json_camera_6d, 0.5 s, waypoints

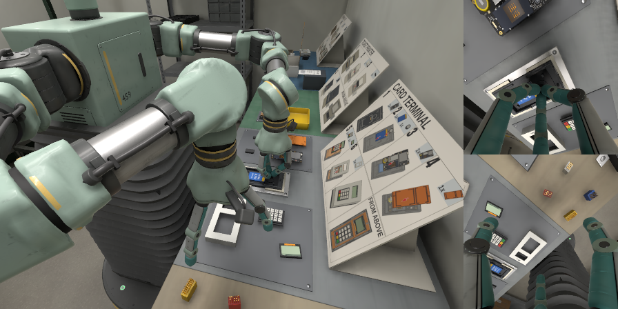R -18 122 424, 3 80 60, -100 -3 9, 142, tips 0 -82 147, 71 41 147, -71 41 147. L 111 51 679, 3 80 59, 96 13 -22, 4, tips 0 10 145, 9 -4 145, -9 -4 145. Base. Camera 486, -3 -80 -60
{"right": {"position": [-0.018, 0.122, 0.424], "rotation": [-0.088, 0.597, -0.797, -0.996, -0.027, 0.089], "gripper": 0.142, "thumb": [0.000, -0.082, 0.147], "index": [0.071, 0.041, 0.147], "middle": [-0.071, 0.041, 0.147]}, "left": {"position": [0.111, 0.051, 0.679], "rotation": [0.261, -0.579, 0.772, 0.965, 0.135, -0.225], "gripper": 0.004, "thumb": [0.000, 0.010, 0.145], "index": [0.009, -0.004, 0.145], "middle": [-0.009, -0.004, 0.145]}, "base": [0.000, 0.000, 0.000]}

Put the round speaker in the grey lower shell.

{"right": {"position": [-0.018, 0.122, 0.424], "rotation": [-0.088, 0.598, -0.797, -0.996, -0.027, 0.089], "gripper": 0.142, "thumb": [0.000, -0.082, 0.147], "index": [0.071, 0.041, 0.147], "middle": [-0.071, 0.041, 0.147]}, "left": {"position": [0.112, 0.058, 0.684], "rotation": [0.261, -0.579, 0.773, 0.965, 0.135, -0.225], "gripper": 0.000, "thumb": [0.000, 0.005, 0.143], "index": [0.000, -0.001, 0.140], "middle": [0.000, 0.000, 0.140]}, "base": [0.000, 0.000, 0.000]}
